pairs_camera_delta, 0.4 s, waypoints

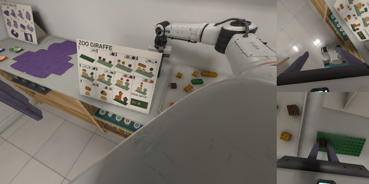R 124 -158 728, 0 62 78, -97 -20 16, 30. L -277 79 199, 0 62 78, 80 -47 37, 128. Base. Head -37 52. Camera 499, 0 -62 -78

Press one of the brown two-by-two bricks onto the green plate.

R: position x=+0 y=+1 z=+0 rotation rx=+0.0 ry=-0.1 rz=+0.0 grip=+17 | L: position x=+0 y=-1 z=+0 rotation rx=-0.1 ry=+0.0 rz=+0.0 | head pan=+0.1 tilt=+0.0
